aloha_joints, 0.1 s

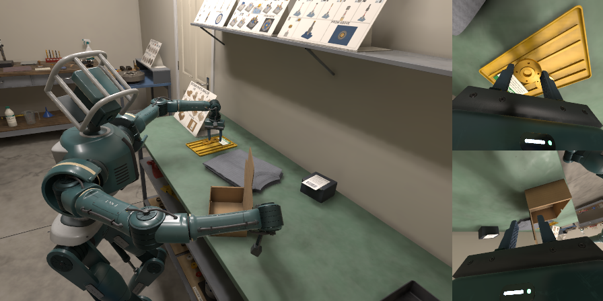R joints 94 33 -90 44 136 -90 -79, 600 -194 159, -9 70 -71, -100 -6 6, 40. L joints 110 80 -113 68 -90 86 -110, 413 636 69, 2 9 -100, -99 13 -1, 55. Torso joints 351. Base. Camera 509 -919 781, -2 89 -45, 100 4 4
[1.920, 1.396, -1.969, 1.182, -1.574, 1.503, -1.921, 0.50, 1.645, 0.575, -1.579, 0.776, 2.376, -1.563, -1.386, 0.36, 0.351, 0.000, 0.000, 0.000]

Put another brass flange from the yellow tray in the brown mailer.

[1.922, 1.398, -1.966, 1.197, -1.576, 1.506, -1.925, 0.41, 1.645, 0.575, -1.579, 0.776, 2.376, -1.563, -1.386, 0.36, 0.351, 0.000, 0.000, 0.000]
